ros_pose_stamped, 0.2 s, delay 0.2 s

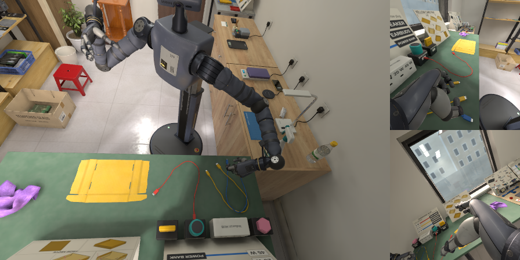R 378 -105 484, -4 93 -36, 99 10 14, 96, tips 15 -12 123, 21 106 124, 4 106 125, -13 107 122, -28 104 102. L 205 544 104, -15 -62 -77, -97 24 -1, 15, tips 17 -26 106, 17 -68 107, 7 -44 74, -10 -40 66, -21 -39 59. Base. Camera 690 571 917, -51 -29 -81, -64 76 13
right_pose: {position: {x: 0.3784, y: -0.1051, z: 0.4839}, orientation: {x: -0.524, y: -0.635, z: -0.421, w: 0.381}}
right_gripper: {position: 0.0960}
right_thumb: {thumb_x: 0.0149, thumb_y: -0.0120, thumb_z: 0.1231}
right_index: {index_x: 0.0211, index_y: 0.1056, index_z: 0.1242}
right_middle: {middle_x: 0.0039, middle_y: 0.1063, middle_z: 0.1253}
right_ring: {ring_x: -0.0126, ring_y: 0.1067, ring_z: 0.1216}
right_little: {little_x: -0.0282, little_y: 0.1044, little_z: 0.1022}
left_pose: {position: {x: 0.2052, y: 0.5438, z: 0.1039}, orientation: {x: 0.579, y: -0.741, z: 0.212, w: 0.266}}
left_gripper: {position: 0.0151}
left_thumb: {thumb_x: 0.0172, thumb_y: -0.0257, thumb_z: 0.1060}
left_index: {index_x: 0.0175, index_y: -0.0677, index_z: 0.1074}
left_middle: {middle_x: 0.0066, middle_y: -0.0440, middle_z: 0.0741}
left_ring: {ring_x: -0.0097, ring_y: -0.0400, ring_z: 0.0662}
left_little: {little_x: -0.0211, little_y: -0.0392, little_z: 0.0594}
base: {forward: 0.0000, left: 0.0000, turn_left: 0.000}

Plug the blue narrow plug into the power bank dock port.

right_pose: {position: {x: 0.3783, y: -0.1054, z: 0.4839}, orientation: {x: -0.524, y: -0.635, z: -0.421, w: 0.381}}
left_pose: {position: {x: 0.1783, y: 0.5462, z: 0.0809}, orientation: {x: 0.472, y: -0.830, z: 0.146, w: 0.259}}
left_middle: {middle_x: 0.0066, middle_y: -0.0440, middle_z: 0.0742}
left_ring: {ring_x: -0.0098, ring_y: -0.0406, ring_z: 0.0657}
left_little: {little_x: -0.0215, little_y: -0.0388, little_z: 0.0590}
base: {forward: 0.0002, left: 0.0000, turn_left: 0.000}
